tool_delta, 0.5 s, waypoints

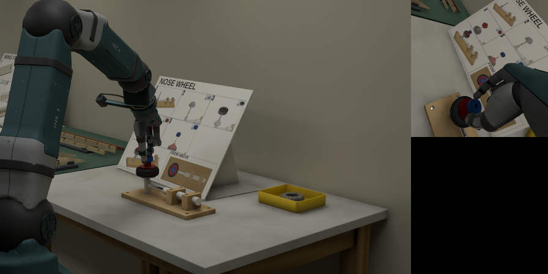R -136 356 1641, 0 100 0, 32 0 95, 17, tips 13 23 125, 19 68 126, 7 44 72. Base. Camera 1314, 0 18 98, 100 -2 0

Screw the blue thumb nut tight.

R500500500500500500483t497520498i505480496m500500499 B500500500
